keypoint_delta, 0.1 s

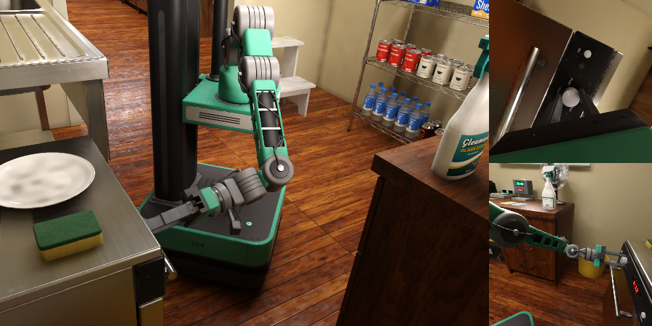R -155 551 655, -78 4 -62, 36 -79 -50, 39. Camera 1198, 4 50 86, 100 -8 0

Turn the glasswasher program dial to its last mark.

R500499499510506487487497514
